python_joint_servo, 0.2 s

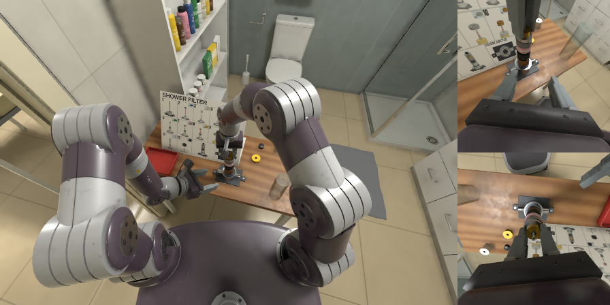R joints -27 24 26 90 0 39 27, 428 -2 191, 1 0 -100, 0 100 0, 28. L joints 10 -3 63 125 120 54 -6, 323 75 176, 47 -64 -61, -81 -59 -1, 64. Torso joints 736. Base. Head 0 56. Camera 14 1 820, 56 0 -83, 0 -100 0
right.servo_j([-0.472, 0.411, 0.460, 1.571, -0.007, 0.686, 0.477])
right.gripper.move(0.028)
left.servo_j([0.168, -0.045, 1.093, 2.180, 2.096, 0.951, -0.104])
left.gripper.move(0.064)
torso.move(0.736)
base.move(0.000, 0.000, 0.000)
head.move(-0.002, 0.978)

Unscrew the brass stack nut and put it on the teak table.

right.servo_j([-0.472, 0.411, 0.458, 1.572, -0.007, 0.697, -0.046])
right.gripper.move(0.001)
left.servo_j([0.167, -0.046, 1.093, 2.181, 2.097, 0.951, -0.105])
head.move(-0.001, 0.976)
